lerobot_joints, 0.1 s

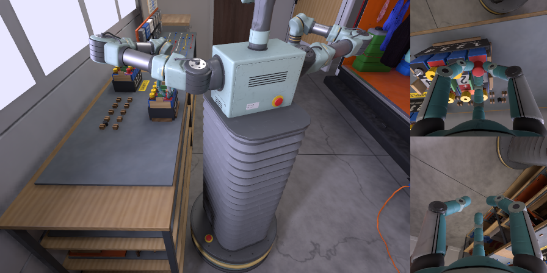R joints 117 85 -105 125 -123 122 108, 329 -421 232, 0 0 -100, 33 94 0, 34, tips 0 -25 146, 22 12 147, -22 12 147. L joints 106 55 -112 125 -116 92 -138, 399 260 160, 0 0 -100, -100 -3 0, 20, tips 0 18 147, 16 -9 147, -15 -9 147. Torso joints 380. Base. Camera -640 439 729, 72 -27 -64, -35 -94 1
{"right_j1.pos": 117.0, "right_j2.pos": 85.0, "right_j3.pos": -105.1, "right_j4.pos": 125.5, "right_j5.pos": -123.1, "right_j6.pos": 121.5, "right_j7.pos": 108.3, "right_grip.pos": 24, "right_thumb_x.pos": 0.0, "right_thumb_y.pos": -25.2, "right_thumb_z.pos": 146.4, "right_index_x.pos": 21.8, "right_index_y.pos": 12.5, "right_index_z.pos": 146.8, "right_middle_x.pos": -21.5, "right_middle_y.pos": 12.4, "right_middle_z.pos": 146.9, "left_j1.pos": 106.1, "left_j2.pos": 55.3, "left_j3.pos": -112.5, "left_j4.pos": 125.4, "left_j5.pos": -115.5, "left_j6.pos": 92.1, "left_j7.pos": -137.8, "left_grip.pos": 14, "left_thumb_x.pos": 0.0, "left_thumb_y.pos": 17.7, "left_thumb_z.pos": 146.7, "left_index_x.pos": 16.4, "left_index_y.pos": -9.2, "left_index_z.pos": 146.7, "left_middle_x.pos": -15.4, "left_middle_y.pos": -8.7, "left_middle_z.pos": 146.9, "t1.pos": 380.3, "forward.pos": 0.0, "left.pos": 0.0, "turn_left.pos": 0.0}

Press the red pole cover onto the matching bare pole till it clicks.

{"right_j1.pos": 117.0, "right_j2.pos": 85.0, "right_j3.pos": -105.1, "right_j4.pos": 125.5, "right_j5.pos": -123.1, "right_j6.pos": 121.6, "right_j7.pos": 108.3, "right_grip.pos": 24, "right_thumb_x.pos": 0.0, "right_thumb_y.pos": -24.9, "right_thumb_z.pos": 146.4, "right_index_x.pos": 22.2, "right_index_y.pos": 13.1, "right_index_z.pos": 146.8, "right_middle_x.pos": -22.2, "right_middle_y.pos": 12.9, "right_middle_z.pos": 147.0, "left_j1.pos": 106.6, "left_j2.pos": 55.3, "left_j3.pos": -112.2, "left_j4.pos": 125.4, "left_j5.pos": -115.1, "left_j6.pos": 92.6, "left_j7.pos": -138.0, "left_grip.pos": 4, "left_thumb_x.pos": 0.0, "left_thumb_y.pos": 14.7, "left_thumb_z.pos": 145.4, "left_index_x.pos": 11.7, "left_index_y.pos": -6.6, "left_index_z.pos": 144.4, "left_middle_x.pos": -11.5, "left_middle_y.pos": -6.8, "left_middle_z.pos": 145.1, "t1.pos": 380.3, "forward.pos": 0.0, "left.pos": 0.0, "turn_left.pos": 0.0}
